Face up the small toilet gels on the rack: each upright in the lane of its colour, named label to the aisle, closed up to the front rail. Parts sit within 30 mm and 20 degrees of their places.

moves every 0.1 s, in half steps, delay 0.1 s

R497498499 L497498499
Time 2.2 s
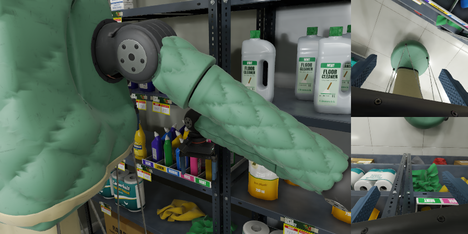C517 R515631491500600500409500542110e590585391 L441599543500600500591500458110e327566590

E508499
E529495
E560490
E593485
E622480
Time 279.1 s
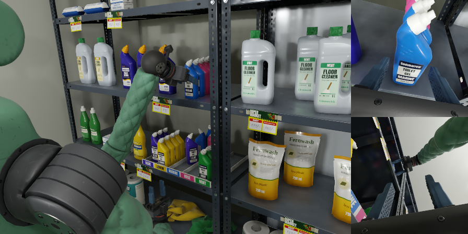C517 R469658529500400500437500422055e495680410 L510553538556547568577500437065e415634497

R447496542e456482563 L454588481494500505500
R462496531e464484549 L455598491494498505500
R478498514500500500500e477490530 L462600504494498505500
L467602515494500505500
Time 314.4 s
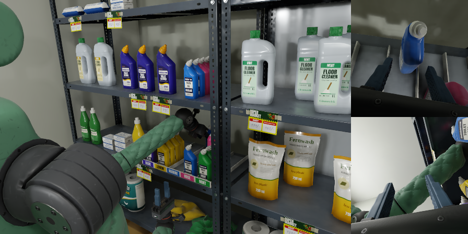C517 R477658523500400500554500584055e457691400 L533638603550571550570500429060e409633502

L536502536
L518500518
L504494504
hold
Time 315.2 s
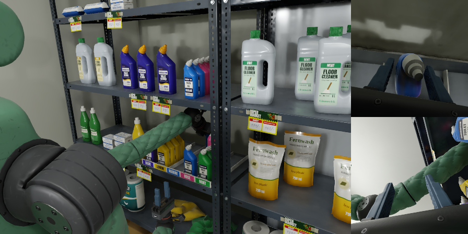C517 R477658523500400500554500584055e457691400 L542639611550571550571500430043e417621504

R497496499500496500500 L496494496502500499490
R497496499500482500500 L485488488502500499490
R499496498500462500500 L473482478501500497490
R499496498502436499500e555494508 L460480462504500496500
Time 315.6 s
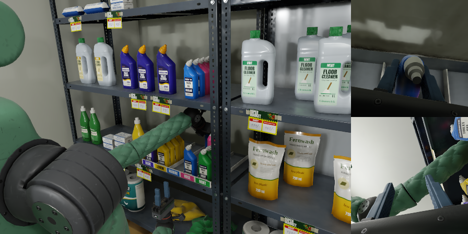C517 R477658524500400500550500587055e458691400 L540638610550571551571501430037e416623503

R496496497502418499500 L450484449506500495500
R499498498500410500500 L439492437507500492500
R497498499499410498500 L434492432508502489500e429582475
R497496499499408498500 L429496426509502491500
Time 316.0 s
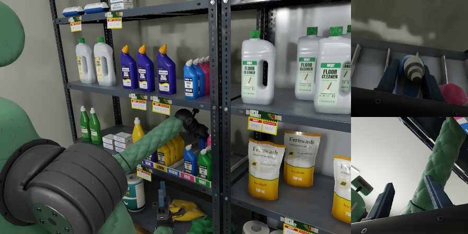C517 R477658523500400499505499600055e470690399 L532636601552567553571500430037e405639500

R499498498500412500500e564484517 L427494423507500492500
R499498498500428500500 L429492417504500496500
R499496498502448499500 L429486417
R497498499500472500500 L431478416498500501500
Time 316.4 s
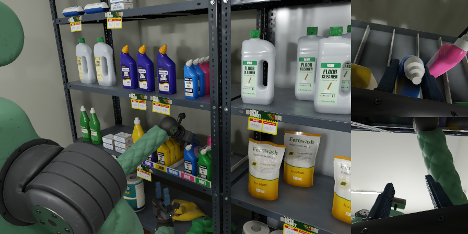C517 R477658523500400500438500579055e483688399 L515635583556561556571500429037e388657492

L432474414496500504500
L434470410493500508500
R499496498 L438472408493500508500
L442478408492500506500
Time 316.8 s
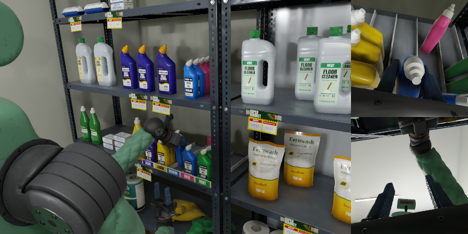C517 R477658524500400500429500570055e485687400 L501631565554564554571500429037e379666486

L444488407494500505500
L447494404496500504500
L451498408496500504500e469526473
L457502419496500504500
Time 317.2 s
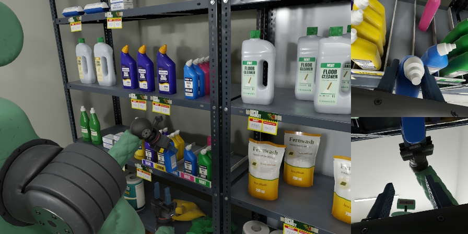C517 R477658523500400500429500571055e485687400 L489628545552568552571500429037e372672480

L463504427
L473506442
L481504458
L491502478
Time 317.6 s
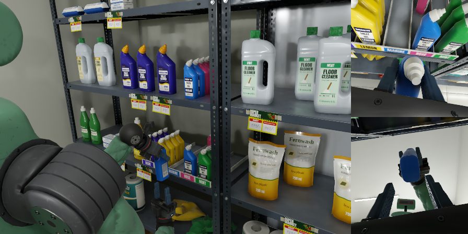C517 R477658523500400500429500571055e485687400 L481630530551570550571500429037e367677474

hold
hold
R497460495502496499500
R496424493502492499500
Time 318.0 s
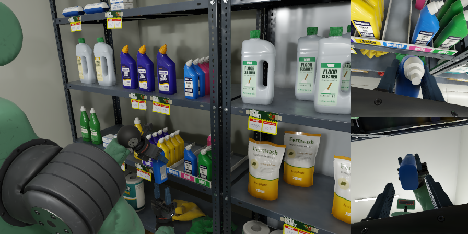C517 R477658524500400500429500571055e485687400 L480630527550570550571500429037e366678473

R498416492499492498500
R499430494499492498500e522494500
R499458498500494500500e514494506
Re505496509
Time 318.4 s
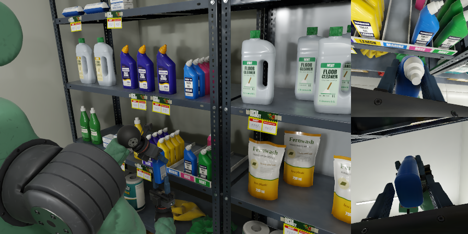C517 R476642522500400500425500566055e489687397 L480630527550570550571500429037e366678473

R497498499 L497496499
R499496498500500500460
R498496496500500500460
R498498496500500500460
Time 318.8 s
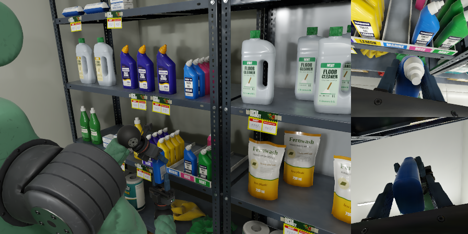C517 R477641523500400500425500566055e489687397 L480630527550570550571500429037e366678473

R499498498500500500461
L498496501498500501540
L497496499498500501540
L499496498500500500535
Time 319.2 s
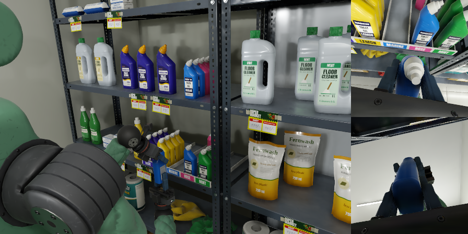C517 R476641523500400501425501566035e490687397 L480630527550571550571500429042e366678473

L499498498
R497494499502496499500
R497494499502478499500 L498496496503498496500
R499496498500454500500 L498496496506498495500
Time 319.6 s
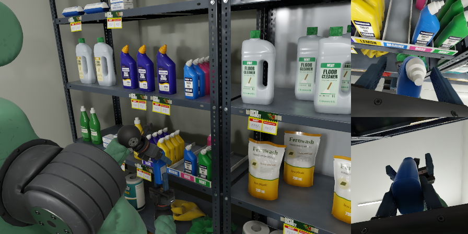C517 R476641523500400500424500565036e489687397 L480630527550571550571500429077e366678473

R499496498500426500500 L497494495511496490500
R498496496499404498500e567470522 L497494495513494487500
R499494498499394498500 L496494496512494489500
R499496498500392500500 L496494497510496493500
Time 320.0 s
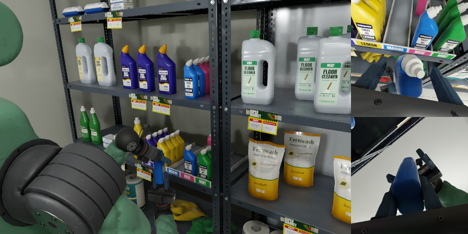C517 R476641523500400500402500519036e499683399 L480630527553564556573500432077e363680470

R497496499502392499500e561460532 L498496496504498496500
R499496498502396499500 L499498498
R500494500501414497500
R497494499499438498500
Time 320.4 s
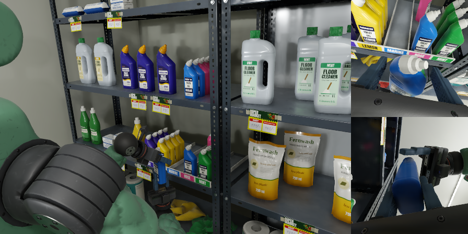C517 R477641523500400500417500444036e513676404 L480629527554559560574500433077e361681468

R496494497500466500500
hold
hold
L497498499500500500460
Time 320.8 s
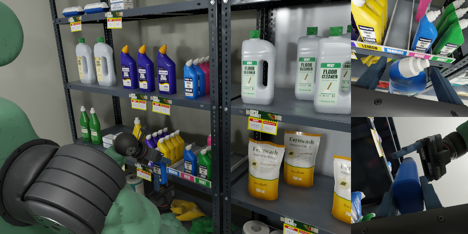C517 R477641522500400500437500422036e517673405 L480629527554559560574500433077e361681468

L497498499500500500460
L497496499500500500460
L499496498500500500460
L497496499502500499490
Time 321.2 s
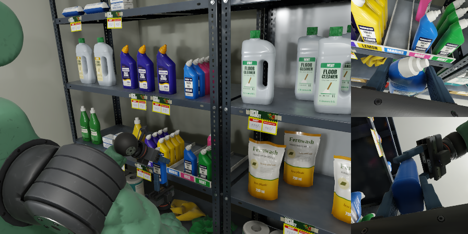C517 R476641523500400500437500422036e517673405 L480629527554559560574500433056e361681468

L497498499502500499490
R497496499500500500519 L497498499500500500490
hold
hold
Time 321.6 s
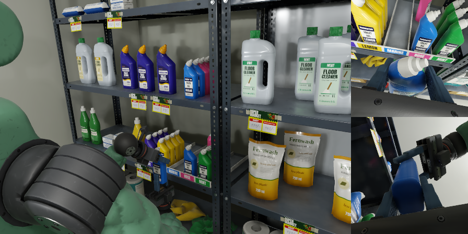C517 R476641523500400500437500422036e517673405 L480629527554559560574500433056e361681468

R499496498 L497494499500500500490
R499502498 L496494497500500500490
R499528498 L498496496502500499490
R497556499e479504515
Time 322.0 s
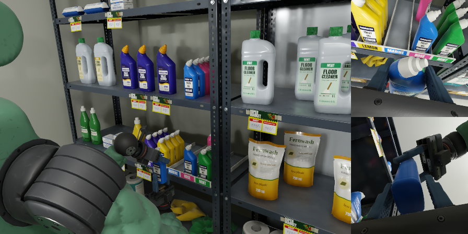C517 R477641523500400500437500422055e517673405 L480629527554559560574500433055e361681468

R497574499 L497496499
R497572499
R496548497
hold
